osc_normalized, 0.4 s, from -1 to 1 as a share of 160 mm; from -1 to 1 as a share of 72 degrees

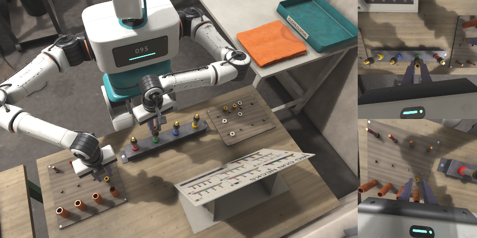R 449 -263 61, 0 0 -100, -14 99 0, 32. L 366 -33 131, 0 0 -100, 18 -98 0, 17. Base. Camera 831 -149 991, -47 22 -85, 37 93 3

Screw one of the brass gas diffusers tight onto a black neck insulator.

[0.000, 0.000, 0.000, 0.000, 0.000, 0.000, 0.50, 0.000, 0.003, 0.005, 0.000, -0.001, -0.621, 1.00, 0.000, 0.000, 0.000]
